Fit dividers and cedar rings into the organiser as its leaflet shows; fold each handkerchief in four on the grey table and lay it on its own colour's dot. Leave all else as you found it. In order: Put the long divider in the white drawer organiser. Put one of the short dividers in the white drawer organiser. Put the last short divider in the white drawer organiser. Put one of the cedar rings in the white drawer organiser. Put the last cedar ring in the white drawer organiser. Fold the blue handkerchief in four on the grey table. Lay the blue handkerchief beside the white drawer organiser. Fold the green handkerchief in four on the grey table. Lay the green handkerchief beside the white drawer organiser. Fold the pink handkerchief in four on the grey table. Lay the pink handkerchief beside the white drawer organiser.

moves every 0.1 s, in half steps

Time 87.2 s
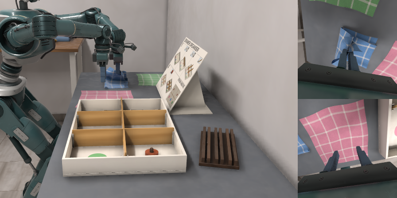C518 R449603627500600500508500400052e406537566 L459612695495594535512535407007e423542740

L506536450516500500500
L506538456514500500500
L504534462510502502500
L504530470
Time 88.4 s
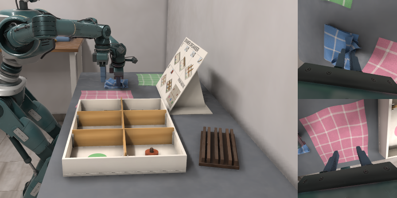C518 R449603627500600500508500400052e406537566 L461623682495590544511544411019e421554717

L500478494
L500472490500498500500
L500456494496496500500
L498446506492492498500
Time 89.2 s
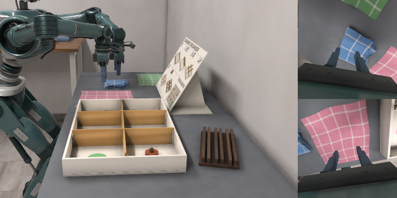C518 R449604629500600500508500400052e407537567 L458610699495597525532525409043e423542743

R506506560 L479494614470468490500
R507510584498498500500 L481494614470468490500
R507512602e561484580 L483494606476464492500
R509512612500498500500 L485496596482460494500
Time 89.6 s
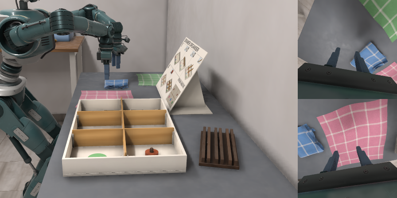C518 R451606648499600498509498400052e418534581 L454609722499600504557503418043e412540777

R509512616500498500500 L487498584490454496500
R509514616500498500500 L489498572496446498500
R509514616500498498500 L492498568500440500500
R509514616500498498500 L492500566502440500500
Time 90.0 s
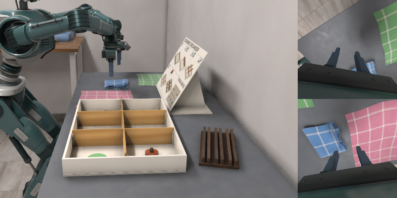C518 R453609674500600497510497401052e430534603 L452609739500600500586500449043e402541791

R509512616500496500500e523508614 L492500566502440500500e464496534
R509512614 L492500566500442500500e462494532
R509512604498498498500 L492500564500444500500
R507510594 L492500562500446500500
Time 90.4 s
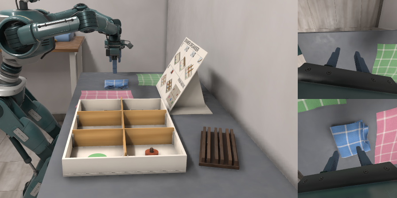C518 R455612698500600496512496401052e433537628 L450609753500600500600500490043e393541799

R506508570 L494500550500456500500
R504506546 L496500534502470500500
R504502524 L498500516502484500500
R502500508500498500500
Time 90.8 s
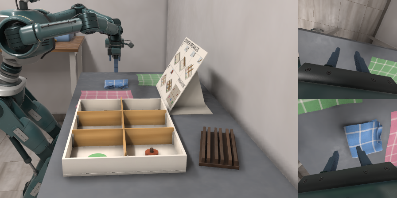C518 R456613708500600496512496401052e432541640 L449609759500600500599500510043e389541802

hold
L500500500500500500500
hold
hold
R500522488502502498500
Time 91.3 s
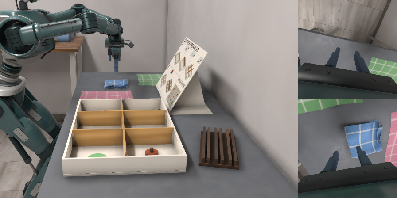C518 R456613707500600496513496401052e432541640 L449609759500600500599500510043e389541802

R498544478
R496554476502502500500
R496554482
R498542490500502500500
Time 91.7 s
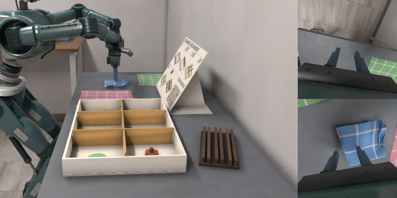C518 R455625703500600497511497401052e434545636 L449609759500600500599500510043e389541802

R500528496
R500520500
R500514500
R500508500
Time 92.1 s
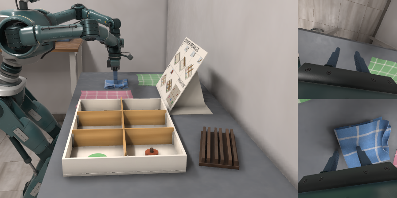C518 R455628702501600497511497401052e434547636 L449609759500600501599500510043e389541802

hold
hold
R500504500500500500460
R500504500500500500460
R500504500502500500460
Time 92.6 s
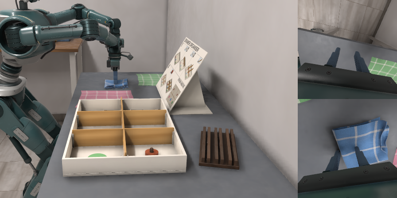C518 R455628702501600496511496401039e434547637 L449609759500600501599500510043e389541802

R500504500502500500460
R500506500500500500490
R500506502500500500490
R500506502502500500490
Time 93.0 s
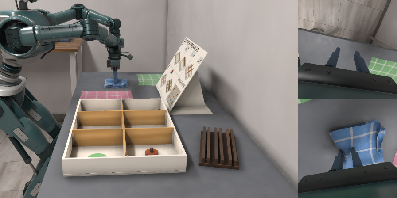C518 R455628702501600497511496401018e434547637 L449609759500600500599500510043e389541802

R500506500502500502490
R500506500500500502493
R500506500500500500494
R498506500500500500494
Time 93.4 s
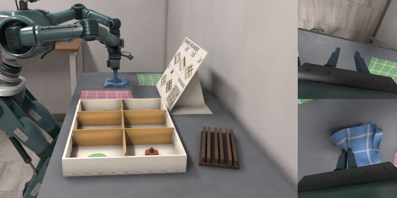C518 R455628703501600497511497401005e434548636 L449609759500600501599500510043e389541802

hold
L500500500
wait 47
R500484492
R500458484
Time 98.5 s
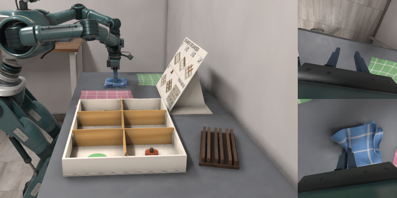C518 R455627702500600497511497401004e434547636 L449609759500600500599500510043e389541802

R502428478502500500500
R502408472
R502400468502500500500
R502398468
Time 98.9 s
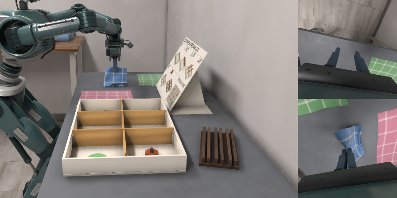C518 R456608696501600498511498401004e433536627 L449609759500600500599500510043e389541802

R502398466502500502500
R502400462502500502500
R502412444
R503428422e476462430
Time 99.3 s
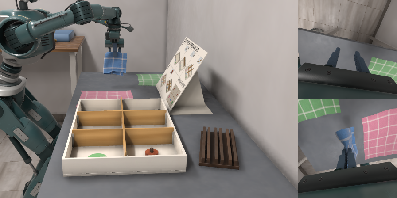C518 R456587687501600500511500401004e430527616 L449609759500600500599500510043e389541802

R501456398
R501478378498500500500
R503494368
R501500368496500500500
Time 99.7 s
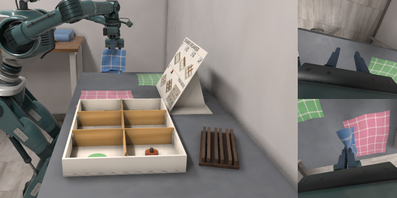C518 R457580662501600500511500401004e423524594 L449609759500600500599500510043e389541802

R501504368
R501504370496500500500e447516412
R501502368e443518420
R501500370496500500500e441524426
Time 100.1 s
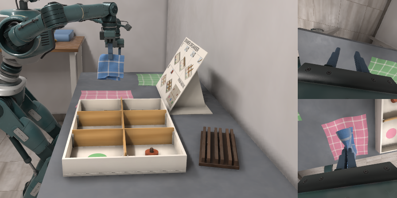C518 R457581632501600498511497401004e411529574 L449609759500600500599500510043e389541802

R501502370e440528434
R499502368496500500500
R501502368496500500500
R501502370496500500500
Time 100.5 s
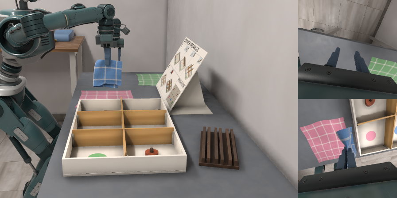C518 R457581604501600496511496401004e397536560 L449609759500600500599500510043e389541802

R501502368496502500500
R501500368496502500500
R501500368496500500500
R501502370496500500500
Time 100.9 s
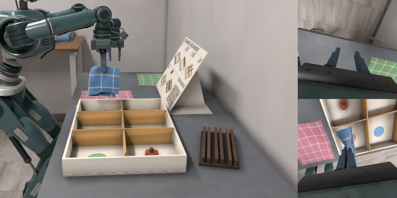C518 R457581574501600494510494401004e387543553 L449609759500600500599500510043e389541802

R501502370496500500500e476506490
R503502370494500498500
R503502374
R503508380496500500500
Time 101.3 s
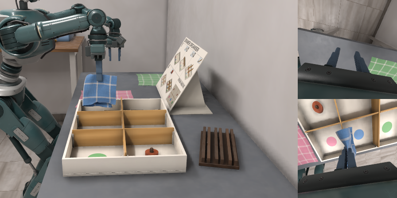C518 R457582546501600492510491401004e383544552 L449609759500600500599500510043e389541802

R505514392496500500500
R509518410494500498500
R508518434
R508514454
